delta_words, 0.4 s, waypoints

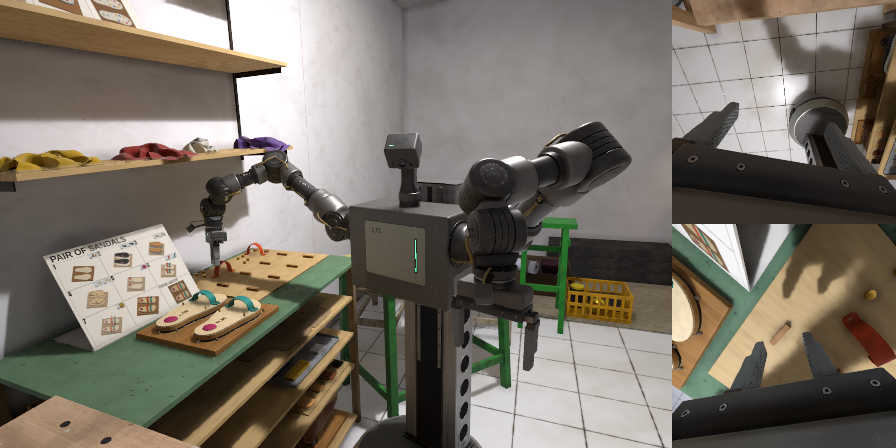R -484 466 1523, -2 99 -16, -46 14 88, 47. L 247 377 648, 0 100 0, -72 0 69, 110. Base. Camera 568, -1 22 98, 100 5 0

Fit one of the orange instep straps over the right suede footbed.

R left 14 down 9 away 132 tipaway 10 ccw 28 tipleft 1 L right 0 B500500500
